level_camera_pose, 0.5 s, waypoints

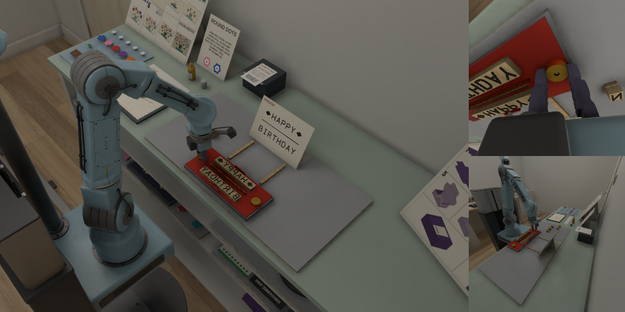R -95 1041 942, 0 100 0, -44 0 90, 24. Camera 1087, 0 74 67, 100 0 0
R476760485500600500456500590024

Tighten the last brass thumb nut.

R476761485500600500465500594014
